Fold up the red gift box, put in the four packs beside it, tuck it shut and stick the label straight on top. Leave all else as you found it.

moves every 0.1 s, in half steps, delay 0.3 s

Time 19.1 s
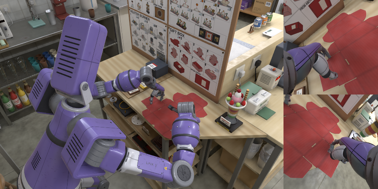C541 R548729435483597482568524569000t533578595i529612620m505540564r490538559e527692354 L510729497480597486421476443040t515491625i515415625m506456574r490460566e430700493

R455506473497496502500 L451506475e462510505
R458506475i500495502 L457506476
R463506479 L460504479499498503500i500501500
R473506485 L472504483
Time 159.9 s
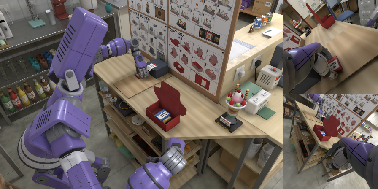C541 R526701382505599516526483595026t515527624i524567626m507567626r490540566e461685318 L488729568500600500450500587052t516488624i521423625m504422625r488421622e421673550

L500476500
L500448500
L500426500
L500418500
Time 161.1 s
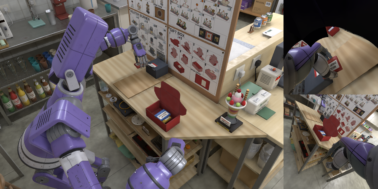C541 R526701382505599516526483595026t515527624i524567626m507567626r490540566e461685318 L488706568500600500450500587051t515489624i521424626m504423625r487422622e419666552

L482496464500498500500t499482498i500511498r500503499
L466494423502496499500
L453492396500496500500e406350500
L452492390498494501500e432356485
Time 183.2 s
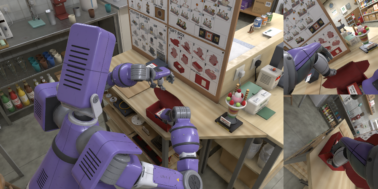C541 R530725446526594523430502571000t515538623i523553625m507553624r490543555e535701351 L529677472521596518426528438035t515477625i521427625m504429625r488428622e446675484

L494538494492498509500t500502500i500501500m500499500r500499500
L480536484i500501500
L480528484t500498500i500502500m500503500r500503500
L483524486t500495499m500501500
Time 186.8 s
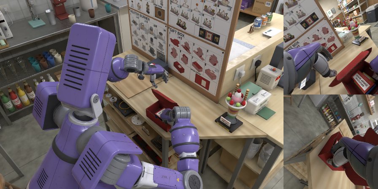C541 R530725446526594523430502571000t515538623i524553625m507553624r490543555e535701351 L516682483526596508411527463044t515482624i521424626m504424625r487423622e420680491

L461518540472506486500e415496492
L470520537463498491500
L479520532461494492500
L484522529462492494500
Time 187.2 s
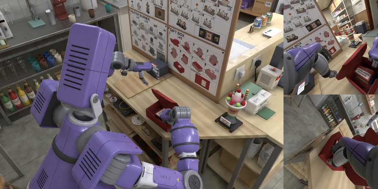C541 R530725446526594523430502571000t515538623i524553625m507553624r490543555e535701351 L505683490538592495411535472049t515485624i521421626m504421625r487421622e399681491

L486522528463490496500
L488522527463490496500
L489524525463490496500
L487524526463492496500
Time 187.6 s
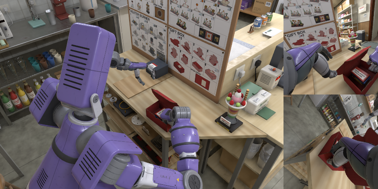C541 R530725446526594523430502571000t515538623i524553625m507553624r490543555e535701351 L501687496543586472414530458049t515485624i521421626m504421625r487420622e391682489

L488522527463492496500
L487524526463490496500
L487524526461490497500
L489524525463492496500
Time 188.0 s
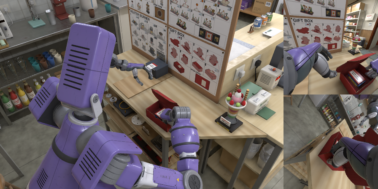C541 R530725446526594523430502571000t515538623i524553625m507553624r490543555e535701351 L499691500548574454418520446049t515485624i521421626m504421625r487420622e388684487

L491526525463492496500
L506534527464492493500
L524542530465494490500
L552554531468496484500
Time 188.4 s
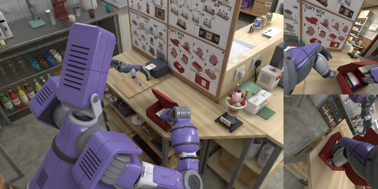C541 R530725446526594523430502571000t515538623i524553625m507553624r490543555e535701351 L496695505554558439422507437049t515485624i521421626m504421625r487420622e388688485

L575558531473498481500
L594546520482500485500
L594524504493500492500
L569508480
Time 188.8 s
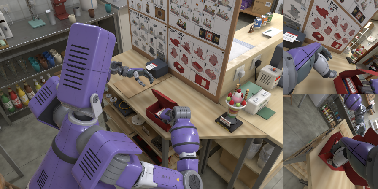C541 R530725446526594523430502571000t515538623i524553625m507553624r490543555e535701351 L506704511561535429424500435049t515485624i521421626m504421625r487420622e402698482

L538502462500498500500
L515500466
L508502477
L506502490
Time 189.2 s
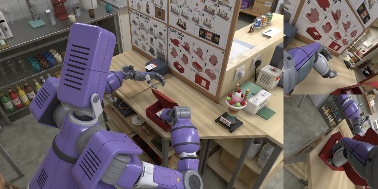C541 R530725446526594523430502571000t515538623i524553625m507553624r490543555e535700351 L520707508562530428424500435050t515485624i521421626m504421625r487420622e414701480

hold
hold
hold
L489498485
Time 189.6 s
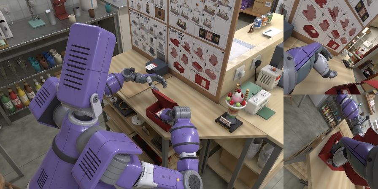C541 R530725446526594523430502571000t515538623i524553625m507553624r490543555e535700351 L521707504562530428424500434050t515485624i521421626m504421625r487420622e413702479

L478498473e457502501
L471502473e452502500
Rt504535481 L473506481e463504496
L477508483
L478510481
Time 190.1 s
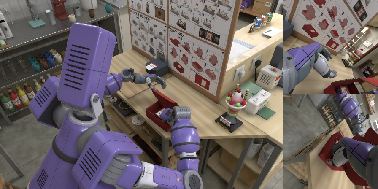C541 R530725446526594523430502571000t515538623i524553625m507553624r490543555e535701351 L518707501562531428425500434049t515485624i521421626m504421625r487420622e406702479

L480512477t500501500
L483514473
L491512471
L497510470t500503501
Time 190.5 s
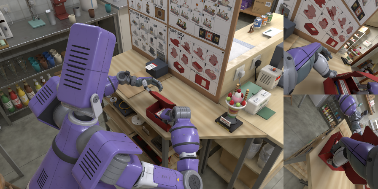C541 R530725446526594523430502571000t515538623i524553625m507553624r490543555e535701351 L513708497563531428425500434049t515484624i521421626m504421625r487420622e400704478

L501510469
L506510469t500502501i500501500r500502500
L510506469t499501500m500502500
L513502470t499497500i500503500m500503500r500503500
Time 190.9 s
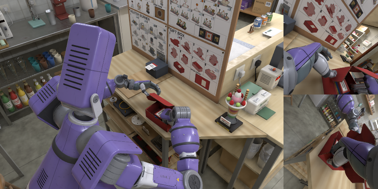C541 R530725446526594523430502571000t515538623i524553625m507553624r490543555e535701351 L511710491563530428425500434048t516483624i521421626m504421625r487420622e396705476

L518500474t500495499m500501499r500504500
L519496478t501484497i500509498m500504499r500506500
L521494481t502472492i499516496m500508498r500505500
L519494485t503471491i499517496m500510498r500504500
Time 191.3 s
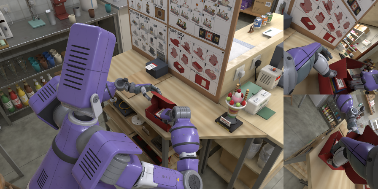C541 R530725446526594523430502571000t515538623i524553625m507553624r490543555e535701351 L512711484562530428424500435045t515483625i521423626m504423625r487423622e396706475

L519496489t501486496i500508499m500505499
L516498491t501493499i500509499m500506500r500506500
R500514500 L507496492t500496500i500510498m500506500r500507500
L499496489t500494499i500510497m500507499r500507500
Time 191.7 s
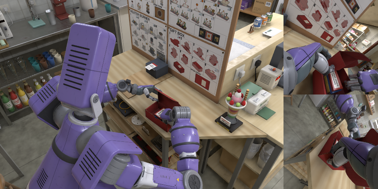C541 R530725446526594523430502571000t515538623i524553625m507553624r490543555e535701351 L516710481562530428424500434008t517457618i520438623m504431623r487429622e398706475

L502498492t501490496i500512496m500506499r500505498
L507498496t502487495m500506499r501506498
Rt505537480i496483492 L513500499t502486494i499512496
L513500502t502484493i499513495m500506498
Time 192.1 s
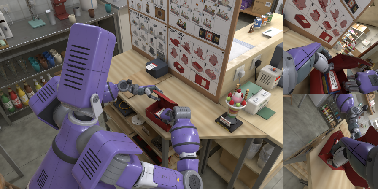C541 R530725446526594523430502571000t515537624i524552625m507552624r490543555e535701351 L517709479563531428425500434003t516457620i521442623m504437623r487433622e398706475

L510502501t502482492i499515494m500506498r500503499
Ri497482491m498485492 Lt502481492i499516494m501507498
Lt502480491i499517493r500503499
Rm498486493 Lt502479490i499519492m501508497
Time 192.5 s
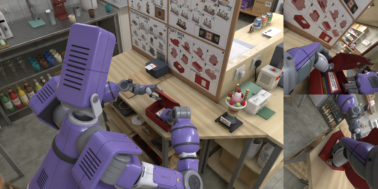C541 R530725446526594523430503571000t515537624i522552625m507552624r490543555e535701350 L519708480563530428425500434001t516456620i521442623m504439624r488437621e400706476

Ri496484492m500489494 Lt503478488i500520491m500509496
Lt504477488i502521491m500510496
Ri496483491m498486492 Lt505476487i504522490
Ri499478488m500488494 Lt506475486
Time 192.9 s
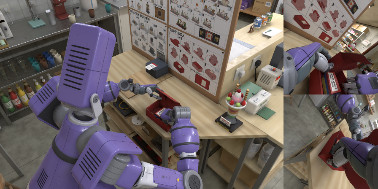C541 R530725446527594522430503572000t515536624i524552625m506551624r490543555e535701351 L519708480563530428425501434000t514456620i517442624m505440624r488437621e400706476

Ri498480490
Ri495486493m499487493
Ri496485493m500488494
Ri497483491m500489494
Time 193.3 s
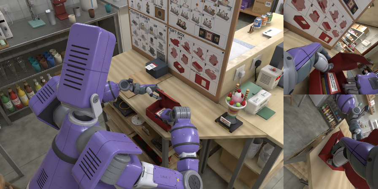C541 R530725446527594523430503572000t516536624i524552625m506551624r490543555e535701351 L519708480563530428425501434000t515456621i518442624m504440624r488437621e400706476

Ri497481491m502491496
Rt504537480i495487494m504494498
Rt504537480i496484492m503492496
Rm501488494 Li502523489m500510495
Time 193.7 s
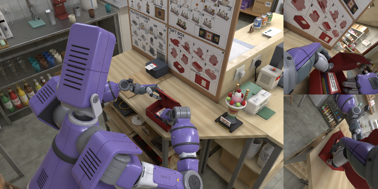C541 R530725446527594522430503572000t515537624i524552625m501551624r490543555e535701351 L519708480563530428425501434000t515456620i518442624m504440624r488437621e400706476

Ri495485493m500487493
hold
Rm499486492
Ri494486493m500488493
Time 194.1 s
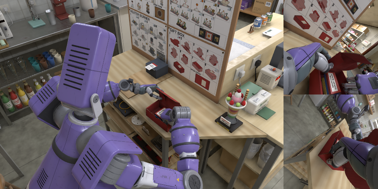C541 R530725446527594523430503572000t516537624i525552625m506552624r490543555e535701351 L519708480563530428425501434000t515456620i518442624m504440624r488437621e400706476

hold
Rt503537480i495485493m502490495
Ri496482491m503491495
Ri495483492m502490495
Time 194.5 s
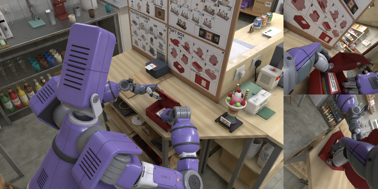C541 R530725446527594522430503572000t515537624i524553625m502551624r490543555e535701350 L519708480563530428425501434000t515456620i518442624m504440624r488437621e400706476

Rt502537480i494485493m500488494
Ri496482491 L505504497t504481491i501519492m501508496r500501500
Ri496482491m502489494 L519504510t501493498i501506498m500503499
Ri497480490m504490495 L532504521t500501500i501500500m500499500r500499500
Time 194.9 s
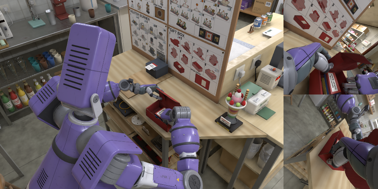C541 R530725446527594522430503572000t515537623i524553625m504552624r490543555e535701350 L519708480563530428425501434000t515456620i518442624m504440624r488437621e400706476

L526504518t501501500i501499500m500498500r500498500
L508504507t500502500i500498500m500498500r500497500
Ri496481491m500487493 L497504499t500502500i500498500m500497500r500497500
R499514498497498499500 L492504498t500508500i501494500m500494500r500494500
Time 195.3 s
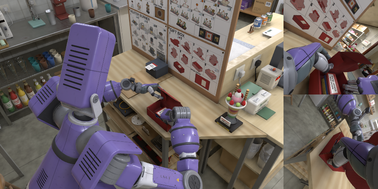C541 R530725446527594523430503572000t515537623i523553625m504552625r490543555e535701351 L523708483562530428424500435003t514458621i518441624m504440624r488437621e406706476

Rt502535481i495480490m498485491 L489504497t501519502i502487501m500488501r500489500
Ri496479489m496484490 L484506495t501526502i502485501m500486501r500487501
L479506496t501524502i502490501m500491501r500492501
Ri495482491m497485491 L476506498t500509501r500498500
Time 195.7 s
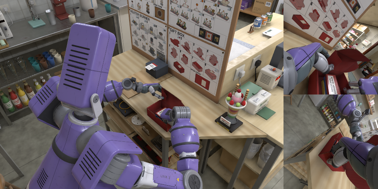C541 R530725446527594523430503571000t515538623i522554625m509552625r490543555e535701351 L522709483562530428424500434014t514464621i518436624m504434624r488432621e404706476

L472506504t500499501
Ri496480490 L470506512i501499500
Ri498477488 L472504520
L475502528
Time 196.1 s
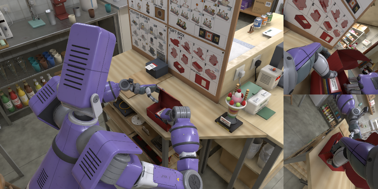C541 R530725446527594523430503571000t514538623i521554625m507552625r490543555e535701351 L518710482563531428425500434049t515487624i520424626m504423625r488422622e399706475

Ri497479489 L475500537e488488507
Ri496481490 L478498547
L483496551
L487494551
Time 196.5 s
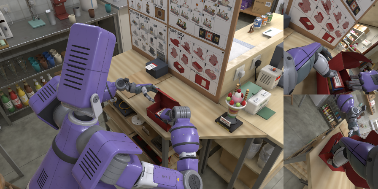C541 R530725446527594523430503571000t514538623i523553625m506552625r490543555e535701351 L512710486563530428424500434046t515484625i521423626m504423625r488423621e395705475

L489494545
L492494539
L493496529
L495500516
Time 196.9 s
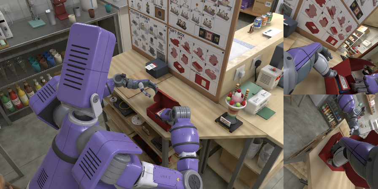C541 R530725446527594523430503572000t515538623i524554625m507552625r490543555e534700351 L508709497562530428424500435046t515484625i521423626m504423625r488423621e397703477

L499500510
hold
hold
hold
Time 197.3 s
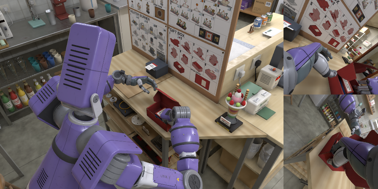C541 R530725446527594523430503572000t515538623i524554625m507552625r490543555e534700351 L506709502562530428424500435046t515484625i521423626m504423625r488423621e398702478

L484464516512502509500
L468430529524506519500t500497500i500503500m500503500r500502500
L466422526531506519500t500495500i500505500m500505500r500505500
L477440508533506514500t500495500i500505500m500505500
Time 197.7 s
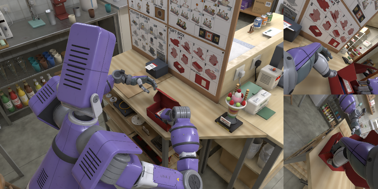C541 R530725446527594523430503572000t515538623i524554625m507552625r490543555e534701351 L505706503561534429424500435046t515484625i521423626m504423625r488423621e397700480

L489454492535508505500t500495499m500501499
L500470479537508500500t501483496i500509498m500505499
L505480472536508496500t500497500i500503500m500501500r500501500
L505480468536508496500t500504501i500498500
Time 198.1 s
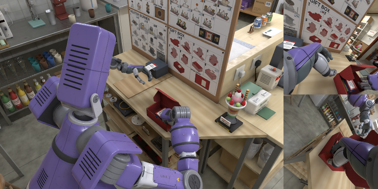C541 R530725446527594523430503572000t515538623i524554625m507552625r490543555e534700351 L500693506554556437421508439035t515478624i521428626m504428625r488427621e392689486

L503482469535508497500
L504482470536508496500
L506484469536508496500
L506484469536508496500
